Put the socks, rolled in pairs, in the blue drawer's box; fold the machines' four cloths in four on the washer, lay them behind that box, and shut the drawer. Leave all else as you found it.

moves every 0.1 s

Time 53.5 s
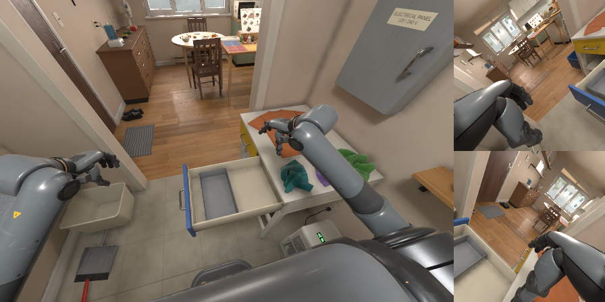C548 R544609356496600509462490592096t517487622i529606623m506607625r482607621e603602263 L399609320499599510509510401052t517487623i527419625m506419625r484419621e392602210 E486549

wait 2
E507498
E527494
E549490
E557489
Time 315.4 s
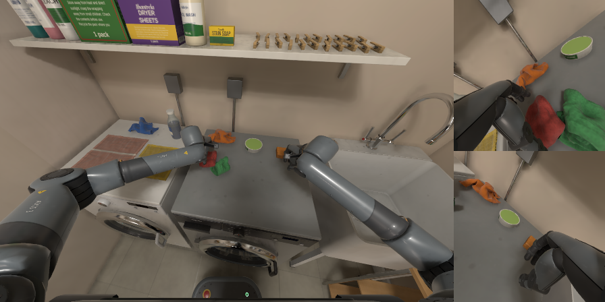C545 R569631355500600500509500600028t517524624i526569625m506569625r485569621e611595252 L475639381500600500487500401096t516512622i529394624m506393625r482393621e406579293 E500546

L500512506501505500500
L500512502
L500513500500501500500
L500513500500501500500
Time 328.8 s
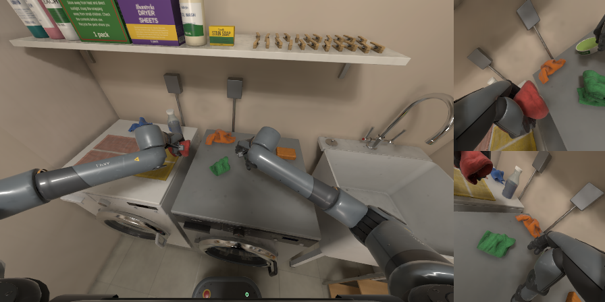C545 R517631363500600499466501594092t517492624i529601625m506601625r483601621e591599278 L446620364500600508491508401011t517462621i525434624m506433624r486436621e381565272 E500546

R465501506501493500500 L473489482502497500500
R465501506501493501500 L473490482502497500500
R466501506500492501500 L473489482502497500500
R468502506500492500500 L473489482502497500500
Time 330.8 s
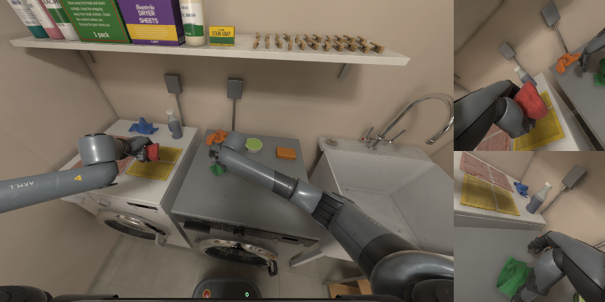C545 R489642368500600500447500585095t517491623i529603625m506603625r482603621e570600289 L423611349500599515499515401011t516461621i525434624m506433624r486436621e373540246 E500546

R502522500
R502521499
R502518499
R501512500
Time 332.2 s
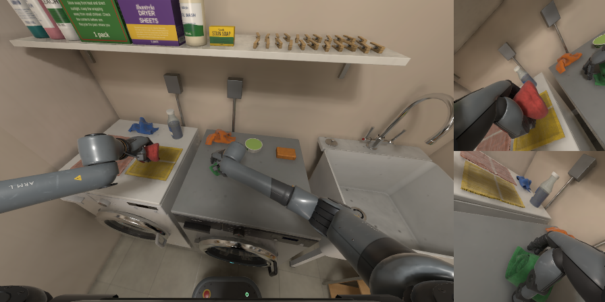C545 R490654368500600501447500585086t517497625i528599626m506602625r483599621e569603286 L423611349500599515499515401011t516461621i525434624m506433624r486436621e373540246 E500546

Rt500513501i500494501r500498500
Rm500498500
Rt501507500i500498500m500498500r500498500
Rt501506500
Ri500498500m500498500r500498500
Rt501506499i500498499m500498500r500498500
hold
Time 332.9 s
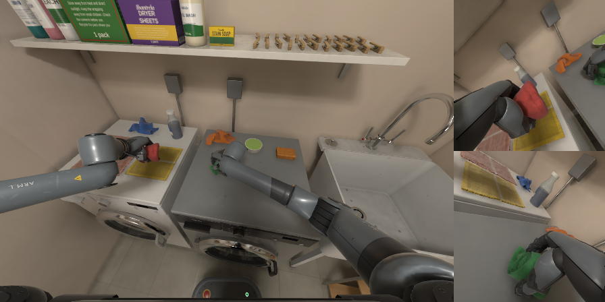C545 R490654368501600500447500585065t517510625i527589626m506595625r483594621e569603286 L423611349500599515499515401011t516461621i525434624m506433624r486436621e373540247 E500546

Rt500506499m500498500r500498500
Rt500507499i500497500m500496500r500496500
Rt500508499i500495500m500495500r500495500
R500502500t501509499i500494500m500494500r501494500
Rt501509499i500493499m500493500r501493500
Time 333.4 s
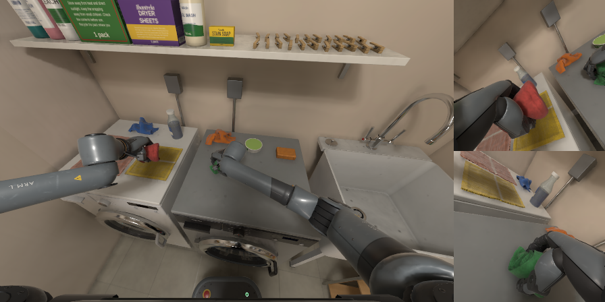C545 R490654368500600500447500585056t517515624i527585626m506591625r484589621e569603286 L423611349500599515499515401011t516461621i525434624m506433624r486436621e373540247 E500546

Rt501510498i500493498m500492499r501493500
Rt501511497i499492498m500491499r501492500
Rt500511498i499491499m500491499r501491500
Rt500509498i499492499m500492499r501491500
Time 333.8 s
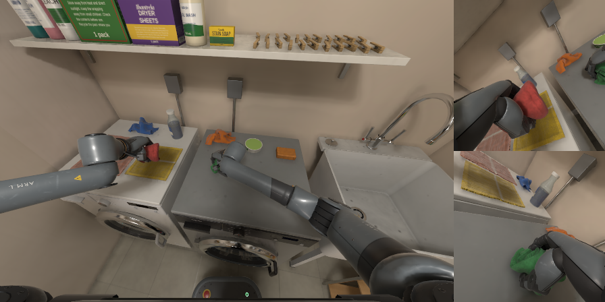C545 R490654368500600500447500585034t518527622i526575624m506580624r485579621e569603286 L423611349500599515499515401011t516461621i525434624m506433624r486436621e373540246 E500546

Rt500507499i499493500m500493500r501493500
Rt500506499i500494499m500494500r501494500
Rt500506499i500495499m500494500r500495500
Rt500506499i500495499m500495500r500495500
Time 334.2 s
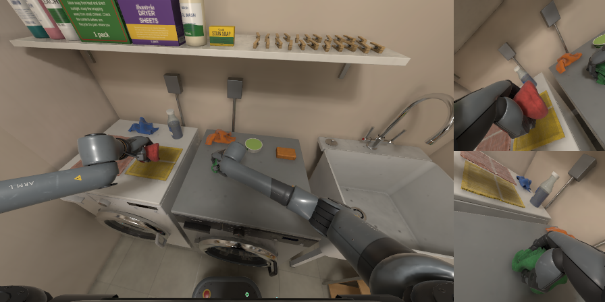C545 R490654368500600500447500585019t518534621i525568623m506572624r485571621e569603286 L423611349500599515499515401011t516461621i525434624m506433624r486436621e373540246 E500546

Rt501506499i500495500m500495500r500495500
Ri500495500
Rt501505499i500495499m500496499r500496500
Rt500505499i500495499m500496499r500497500
Rt500506498i500495499m500496499r500497500
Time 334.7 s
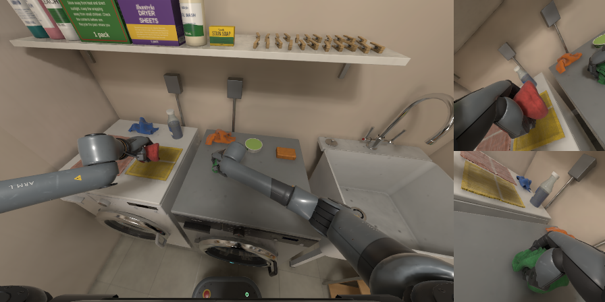C545 R490654368500600501447500585012t518537621i525564623m506568624r486565621e569603286 L423611349500599515499515401011t516461621i525434624m506433624r486436621e373540246 E500546

Rr500498500
Ri500495499m500497500r500498500
Rt501506499
hold
Ri500495499m500497499r500499500
Rt501507498i499494499m500496499r500498500
hold
Rt501508497i499493498m500496499
Rm500496499r500499500
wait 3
Rt501508498
hold
hold
Rt501509497m500496499r500499500
Ri499493498
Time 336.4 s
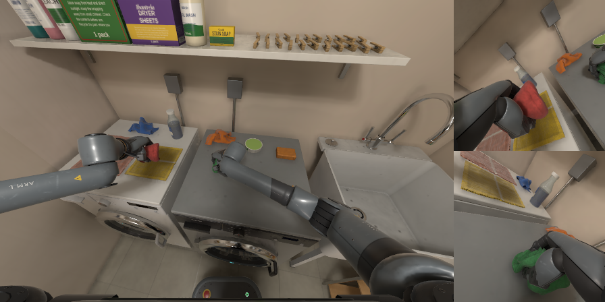C545 R490654368500600501447500585008t517538622i525562624m506564624r486559621e569603286 L423611349500599515499515401011t516461621i525434624m506433624r486436621e373540246 E500546

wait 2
R500496500
R500491500e504495504
R500488500
R500487500
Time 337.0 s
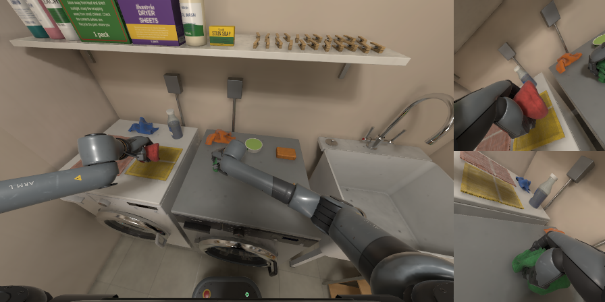C545 R490652368500600501447500585008t517538622i525562624m506564624r486559621e570602287 L423611349500599515499515401011t516461621i525434624m506433624r486436621e373540246 E500546

R501486500
R502485499499501500500
R504483498
R506480497500502500500
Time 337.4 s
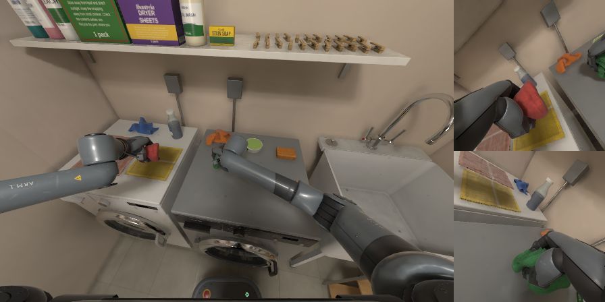C545 R491645368500600500448500585008t517538622i525562624m506564624r486559621e572600288 L423611349500599515499515401011t516461621i525434624m506433624r486436621e373540246 E500546

R508477496500502500500
R510476496500503500500
R512477496500503500500
R515479494500504500500
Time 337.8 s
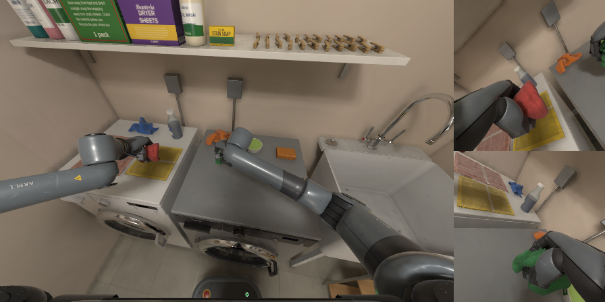C545 R495636366500600500451500587008t517538622i525562624m506564624r486559621e576599287 L423611349500599515499515401011t516461621i525434624m506433624r486436621e373540246 E500546

R522482493501505500500
R528486491501506500500
R533488490501506500500
R536489489502507500500
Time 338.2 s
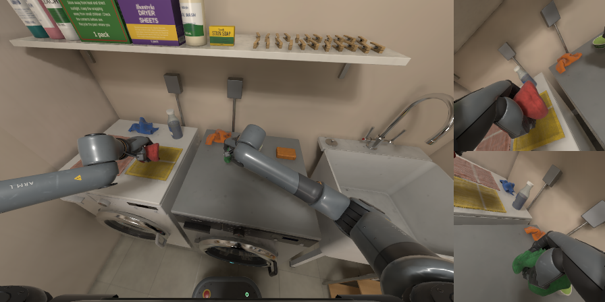C545 R507628362499600502459498591008t517538622i525562624m506564624r486559621e585599282 L423611349500599515499515401011t516461621i525434624m506433624r486436621e373540246 E500546

R537490489502507500500
R537491489502507501500
R537491489502507500500e526496479
R537490489502507500500
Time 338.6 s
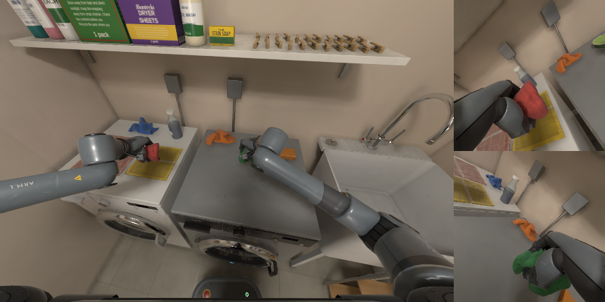C545 R523623358499600506469494595008t517538622i525562624m506564624r486559621e596599272 L423611349500599515499515401011t516461621i525434624m506433624r486436621e373540246 E500546

R537490489502507500500
R537491489501508500500
R536491489501507500500
R536490490502507501500
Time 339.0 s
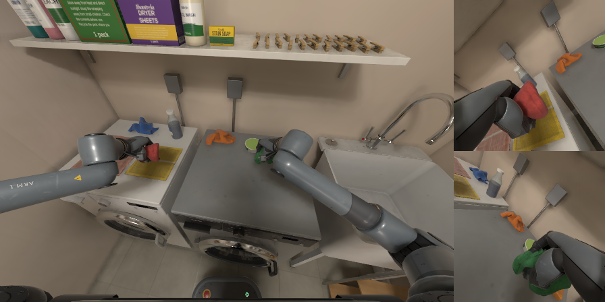C545 R540619353499600509480491598008t516538621i525562624m506564624r486559621e606597262 L423611349500599515499515401011t516461621i525434624m506433624r486436621e373540246 E500546

R537490490502507501500
R537490489502507500500r500499500
R536490489502508500500
R536491489502508500500
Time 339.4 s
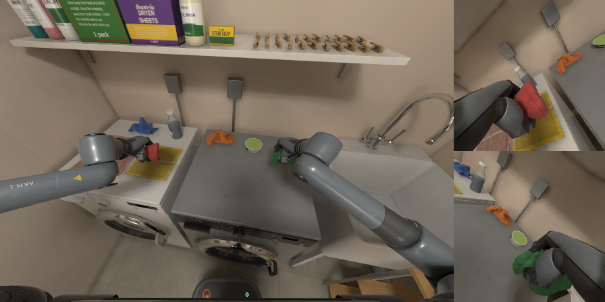C545 R556614348499599513491487599008t516538621i525562624m506564624r486559621e613593250 L423611349500599515499515401011t516461621i525434624m506433624r486436621e373540246 E500546

R537491489502507500500
R534491490501506500500e512488474
R521494494501504500500
R507498498
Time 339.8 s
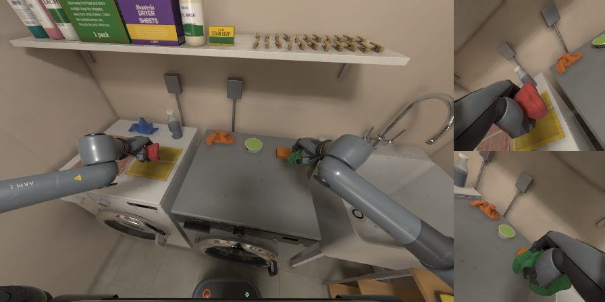C545 R569611344500599515500485599008t516538621i525562624m506564624r486558621e617589239 L423611349500599515499515401011t516461621i525434624m506433624r486436621e372540247 E500546

hold
hold
hold
hold
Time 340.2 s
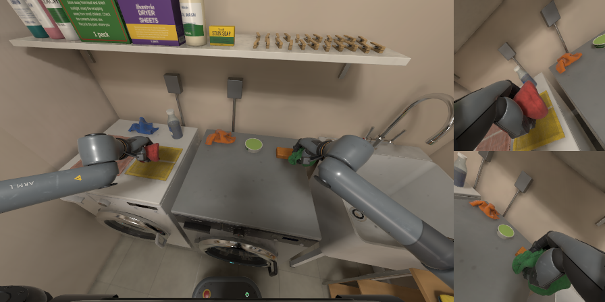C545 R570611344500599515500485599008t516538621i525562624m506564624r486558621e618589239 L423611349500599515499515401011t516461621i525434624m506433624r486436621e373540246 E500546

hold
hold
hold
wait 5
B499500499
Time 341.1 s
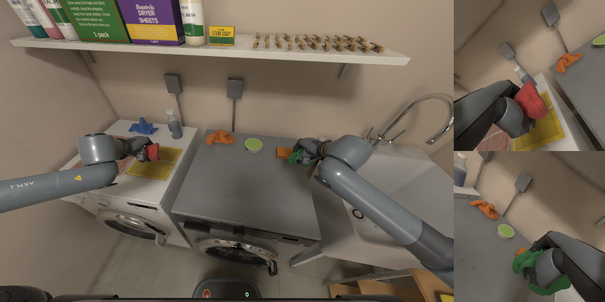C545 R569611344500599515500485599008t516538621i525562624m506564624r486558621e617589239 L423611349500599515499515401011t516461621i525434624m506433624r486436621e373540246 E500546

B498500497
B497500494
B495500490
B493500487
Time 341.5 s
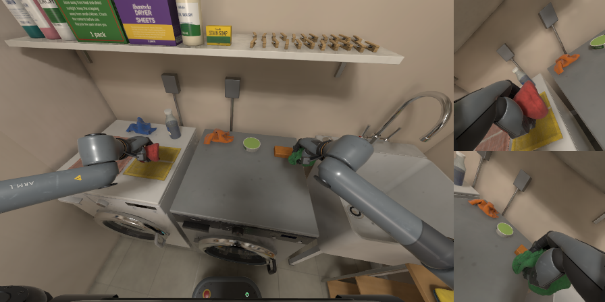C545 R569611344500599515500485599008t516538621i525562624m506564624r486558621e617589240 L423611349500599515499515401011t516461621i525434624m506433624r486436621e373540246 E500546

B492500486
B492500485
B491500484
B490500483
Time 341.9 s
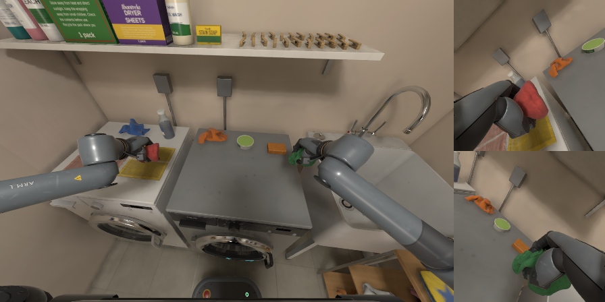C545 R569611344500599515500485599008t516538621i525562624m506564624r486558621e617589240 L423611349500599515499515401011t516461621i525434624m506433624r486436621e372540246 E500546

B490500483
B490500483
B491500484
B491500485
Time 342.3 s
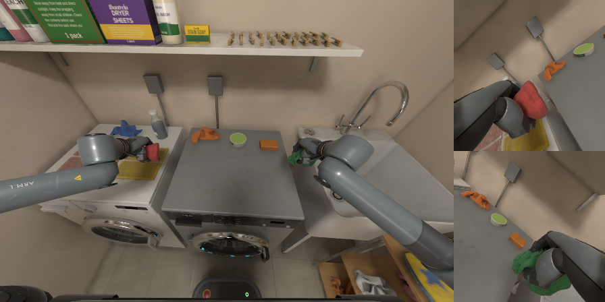C545 R569611344500599515500485599008t516538621i525562624m506564624r486558621e617589240 L423611349500599515499515401011t517461621i525434624m506433624r486436621e372540246 E500546

B492500487
B493500489
B494500491
B496500493
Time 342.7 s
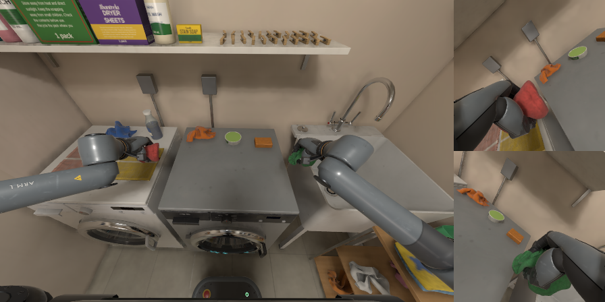C545 R569611344500599515500485599008t516538621i525562624m506564624r486558621e617589240 L423611349500599515499515401011t517461621i525434624m506433624r486436621e372540246 E500546

B498500495
B499500498
B496500496
B491500487
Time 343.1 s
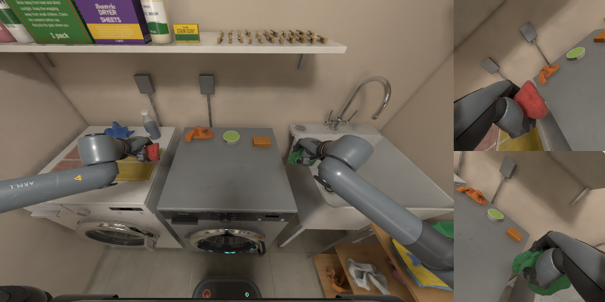C546 R569611344500599515500485599008t516538621i525562624m506564624r486558621e618589239 L423611349500599515499515401011t517461621i525434624m506433624r486436621e373540246 E500546

B485500474
R502498496500501500500 L501498497 B479501461
L502498498 B473501451
B467502443
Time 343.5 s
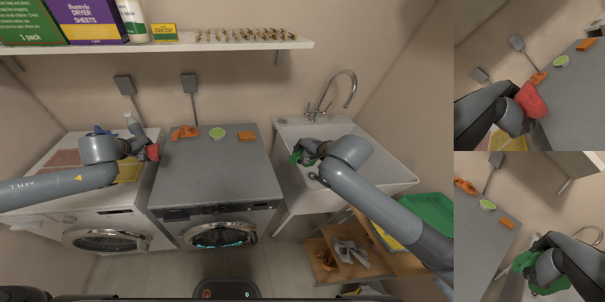C545 R570611344500599515501485599008t516538621i525562624m506564624r486558621e617589243 L423611349500599515499515401011t517461621i525434624m506433624r486436621e372540245 E500546

L501499499 B463502436
R500499498 B459503429
L501499499 B456503425
B454504421
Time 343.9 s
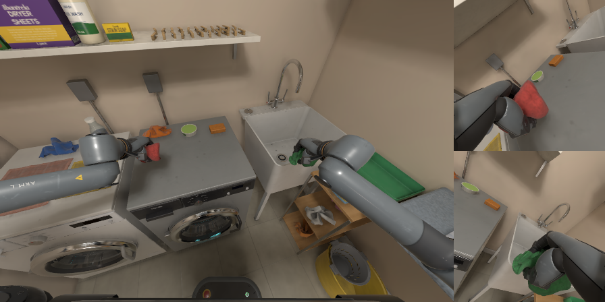C545 R570611344500599515501485599008t515538621i525561624m506564624r486558621e617589245 L424611349500599515500515401011t518461621i525434624m506433624r486436621e372541245 E500546

B454504420
B454504421
Rt503509497 L499500500500501500500 B454504425
B456504428
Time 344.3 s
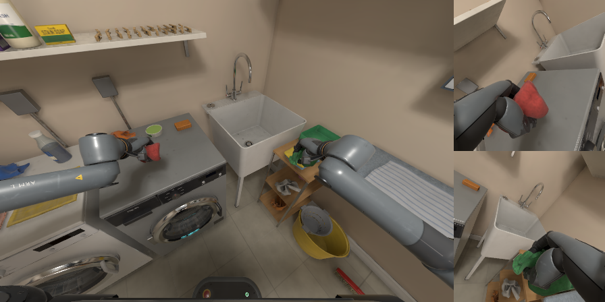C545 R570611344500599515501485599007t515539621i525561624m506563624r486558621e616589245 L423611349500599515499515401011t518461621i525434624m506433624r486436621e371541245 E500546

B459504433
B463503440
L499501501 B467503448
L498501501 B473502457
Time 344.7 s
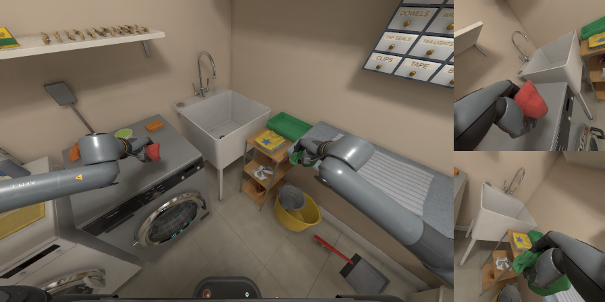C545 R570611344500599515501485599007t516539621i525561624m506563624r486558621e617589243 L423611349500599515499515401011t518461621i525434624m506434624r486436621e372541246 E500546

R498500502 B478502466
L498501501 B484501477
B491501485
R498501502 L498501500
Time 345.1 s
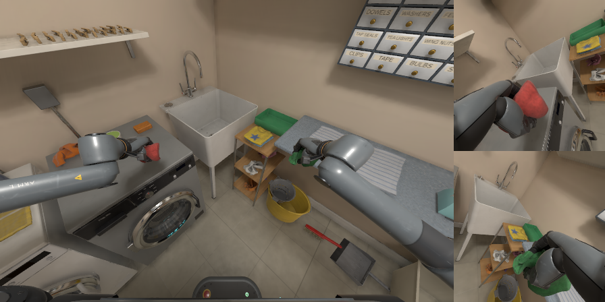C545 R570611344500599515501485599007t516539621i525561624m506563624r486558621e617590240 L423611349500599515499515401011t518461621i525434624m506434624r486436621e372540247 E500546

B500501494
B500501490
B500501484
B500501480
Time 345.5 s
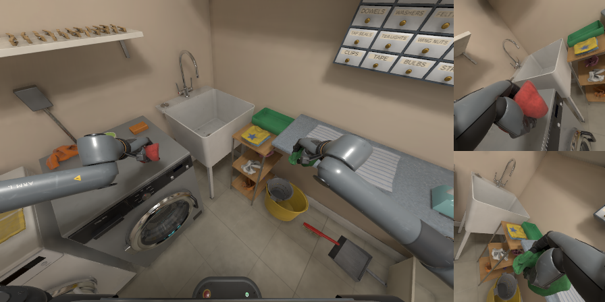C545 R569611344500599515501485599007t516539621i525561624m506563624r486558621e617590240 L423611349500599515499515401011t518461621i525434624m506434624r486436621e373540245 E500546

R502499498 L502499500 B500501476
B500501472
B500501468
B500501464
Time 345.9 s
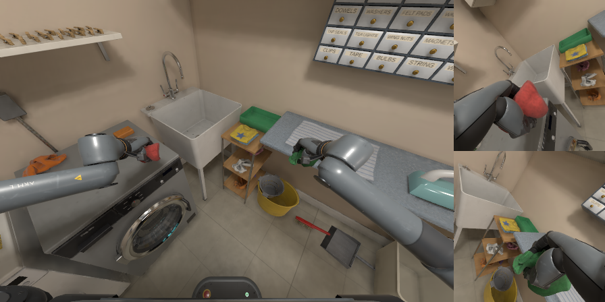C545 R570611344500599515501485599007t516539621i525561624m506563624r486558621e617589241 L423611349500599515499515401011t518461621i525434624m506434624r486436621e372540245 E500546

B501501460
R501500499 B501501456
B500501451
Ri499494498 B500501447
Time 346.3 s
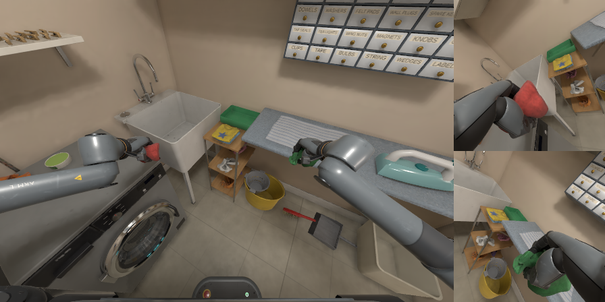C545 R570611344500599515501485599007t516539621i525561624m506563624r486558621e617589241 L423611349500599515499515401011t518461621i525434624m506434624r486436621e372540244 E500546

Rm500496499 B500501445
L501499500 B500501442
B501501438
B501501434
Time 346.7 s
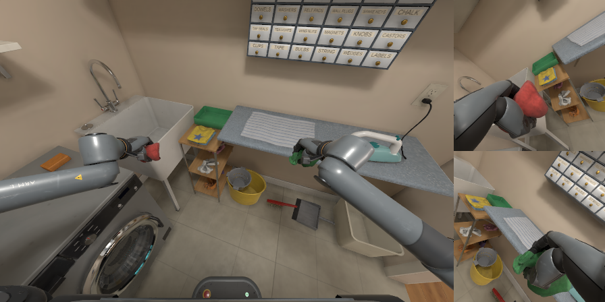C545 R570611344500599515501485599006t516539621i525561623m506563624r486558621e618589239 L423611349500599515499515401010t518461621i525434624m506434624r486436621e373540247 E500546

R501500500 B501501430
B501501427
B501501426
B500501423
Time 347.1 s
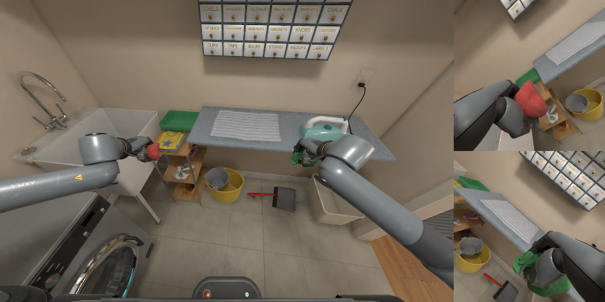C545 R570611344500599515501485599006t516539621i525561623m506563624r486558621e617589242 L423611349500599515499515401010t518461621i525434624m506434624r486436621e372540243 E500546

B500501421
B501502419
Lt500492498 B502502418
L501500500 B501502416
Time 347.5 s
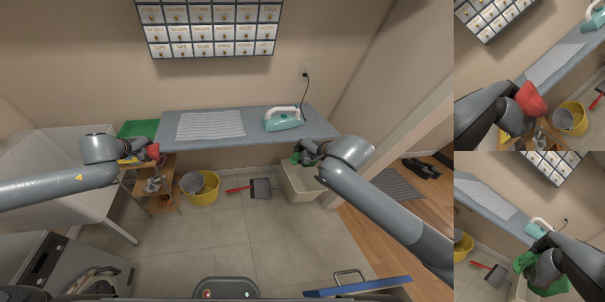C545 R570611344500599515501485599006t516539621i525560623m506563624r486558621e617589242 L423611349500599515499515401010t518461621i525434624m506434624r486436621e372540243 E500546

Lr500501500 B501502414
Lt500492497 B501502414
Li499507498m500503499 B501502414
B501502413
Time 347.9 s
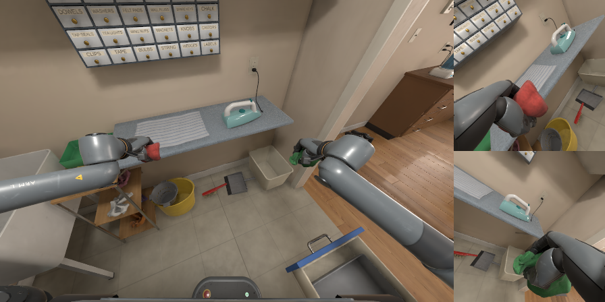C545 R570611344500599515501485599006t516539621i525560623m506562624r486558621e617589243 L424611349500599515499515401009t518460621i525434624m506434624r486437621e372541243 E500546

Lt500492497 B501502413
B501502413
B501502413
B501502414
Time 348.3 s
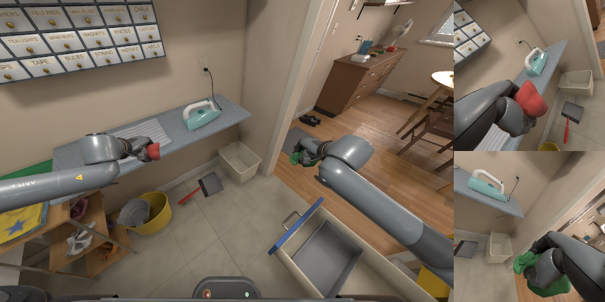C545 R570611344500599515501485599006t516539621i525560623m506562624r486558621e617589243 L424611349500599515499515401009t518460621i525434624m506435624r486437621e372541242 E500546

B501502415
B501502417
B501502419
B501502421
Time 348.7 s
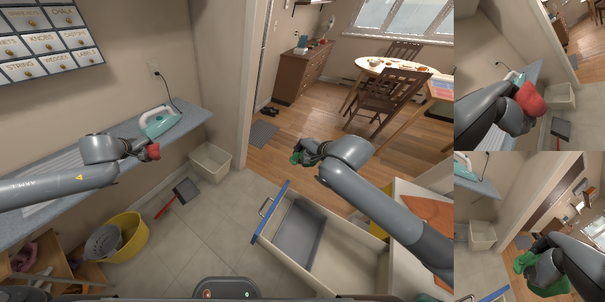C545 R570611344500599515501485599006t516539621i525560623m506562624r486558621e617589242 L424611349500599515499515401009t518460621i525434624m506435623r486437621e372541243 E500546

B501502423
B501502425
B501503427
B501503431
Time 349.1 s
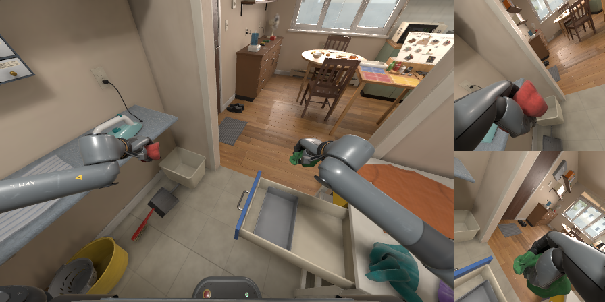C545 R570611344500599515501485599005t516539621i525560623m506562624r486558621e617589242 L424611349500599515499515401009t518460621i525434624m506435623r486437621e372541243 E500546

B502503434
L499500499 B502503438
B502503440
B502503443
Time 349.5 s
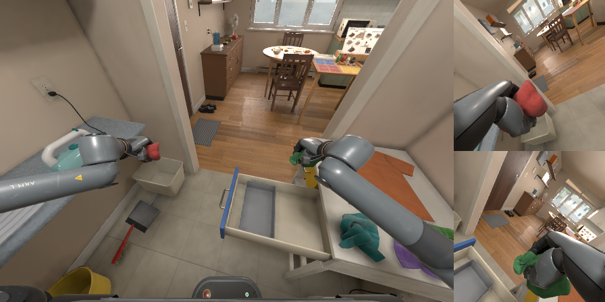C545 R570611344500599515501485599005t516539621i525560623m506562624r486558621e617589241 L423611349500599515499515401009t518460621i525435624m506435623r486437621e372540244 E500546

B503503447
B503503450
R499500500 B502503454
L499500500 B501503458
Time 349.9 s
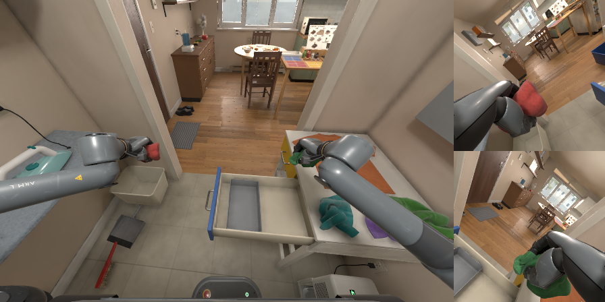C545 R570611344500599515501485599005t515539621i525560623m506562624r486558621e617589239 L423611349500599515499515401009t518460621i525435624m506435623r486437621e373540246 E500546

B501503464
B502504469
B502504473
R499500501 B501504476
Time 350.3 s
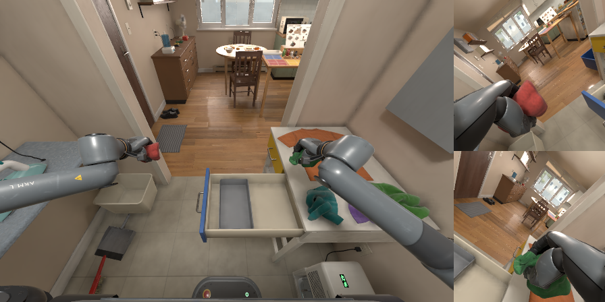C545 R570611344500599515501485599005t515539621i525560623m506562624r486558621e617589240 L423611349500599515499515401009t518460621i525435624m506435623r486437621e372540245 E500546

R499500501 L499500500 B500504480
B500504487
B501504493
B501504497
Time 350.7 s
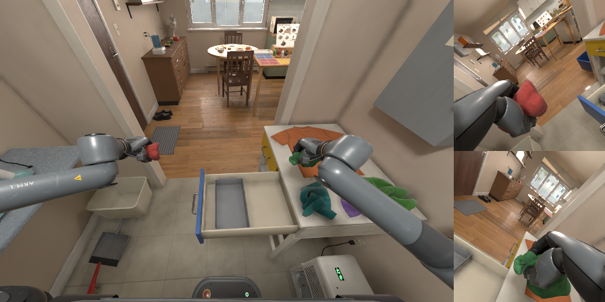C545 R569611344500599515501485599005t515539621i525560623m506562624r486558621e617590239 L423611349500599515499515401009t518460621i525435624m506435623r486437621e372540247 E500546

R499500501
hold
hold
hold
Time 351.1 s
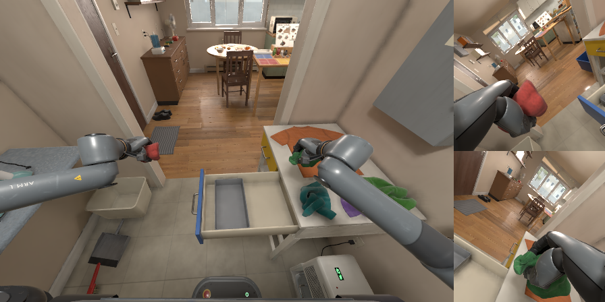C545 R569611344500599515501485599005t515539621i525560623m506562624r486558621e617589239 L423611349500599515499515401009t518460621i525435624m506435623r486437621e373540246 E500546

hold
hold
B500500500
hold
hold
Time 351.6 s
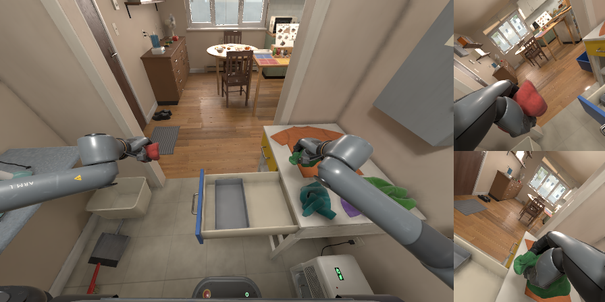C545 R569611344500599515501485599005t515539621i525560623m506562624r486558621e617589239 L423611349500599515499515401009t518460621i525435624m506435623r486437621e373540246 E500546

hold
hold
hold
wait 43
R487508497499500500500 L503505500
